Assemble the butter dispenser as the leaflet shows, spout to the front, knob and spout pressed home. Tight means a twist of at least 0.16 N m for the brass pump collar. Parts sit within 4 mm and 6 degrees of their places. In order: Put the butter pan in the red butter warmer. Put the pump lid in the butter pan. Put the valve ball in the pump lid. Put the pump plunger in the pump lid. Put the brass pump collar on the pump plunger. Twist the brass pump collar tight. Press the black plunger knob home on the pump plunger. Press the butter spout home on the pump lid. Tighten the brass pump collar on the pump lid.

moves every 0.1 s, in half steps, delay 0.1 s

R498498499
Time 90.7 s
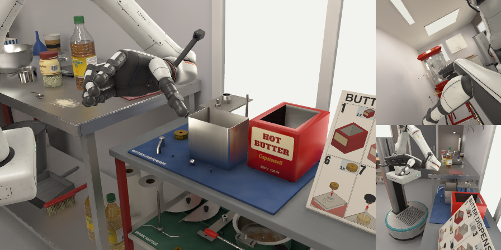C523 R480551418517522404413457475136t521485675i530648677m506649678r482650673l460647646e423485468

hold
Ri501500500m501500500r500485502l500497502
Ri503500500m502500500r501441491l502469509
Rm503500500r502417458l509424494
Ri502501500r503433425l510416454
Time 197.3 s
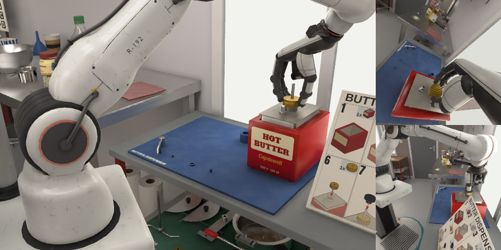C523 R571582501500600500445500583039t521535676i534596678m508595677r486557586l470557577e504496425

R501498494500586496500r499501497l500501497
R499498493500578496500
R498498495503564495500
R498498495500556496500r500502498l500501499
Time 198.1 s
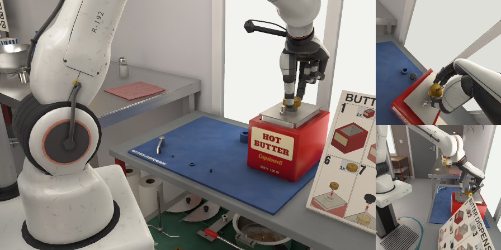C523 R571582501500600499550501587039t521535676i534596678m509595678r486560579l469560572e481477416

R497498497497536497500
R497498497499534497500
R497498497498534499500
R497498497498536499500
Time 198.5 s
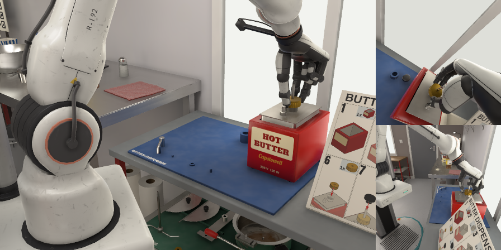C523 R571582500501600499572500570039t521535676i534596678m509595678r486560579l469560572e476476416

R497498497498536499500
R497498497498536499500
R496498498498538499500
R496498498498538499500t503517497r500501500
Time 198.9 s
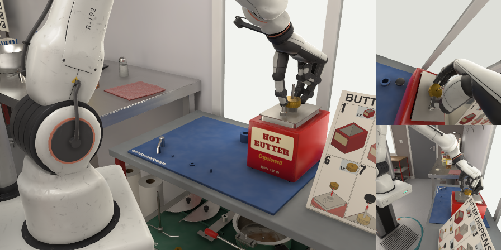C523 R571582500500600498588501548039t520535676i534596678m509595678r486560579l469560572e474475418

R496500498498544499500
R496498498498558499500
R496498498496570500500
R496500498496578500500
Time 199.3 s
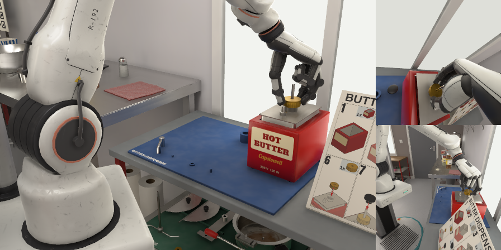C523 R571582500500600499599500514039t521536676i534596679m509596678r486561580l469560572e474477422

R496500498498584499500
R496500500498588499500
R496500500497586501500
R496500500497584503500
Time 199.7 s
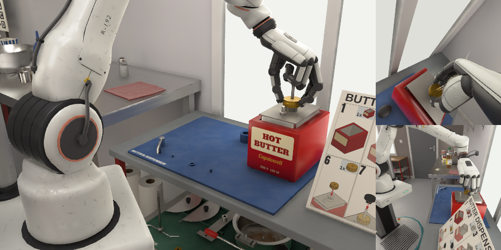C523 R571582500500600499588500453039t521535677i534596679m509595678r486561580l469560572e480484435

R496500500497578503500
R497500501497572503500t503516496i498488497
R497498501499570502500
R496500500499564502500
